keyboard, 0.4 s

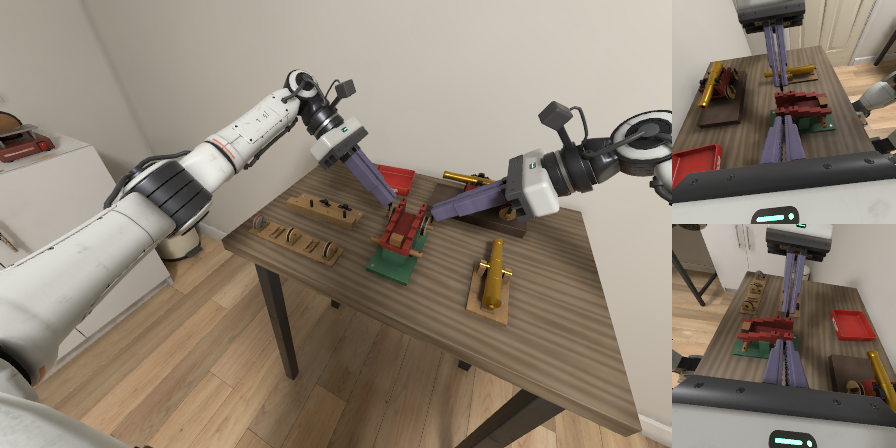R 194 292 397, -67 65 37, 49 0 87, 6. L 102 295 449, 66 66 -36, -47 -1 -88, 6. Base. Head 22 39. Camera 389, 0 63 78, 100 0 0

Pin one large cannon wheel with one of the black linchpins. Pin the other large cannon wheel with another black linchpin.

R> f3 x5 L> x6
